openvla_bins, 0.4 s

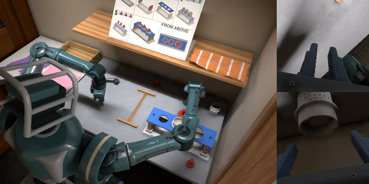R 328 1 1249, 26 11 96, -90 -34 28, 94. L -192 50 1141, -3 68 73, -2 73 -68, 20. Base. Camera 1012, 3 -68 -73

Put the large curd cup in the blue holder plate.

129 139 139 128 128 128 218 128 128 128 128 128 128 47 128 128 128
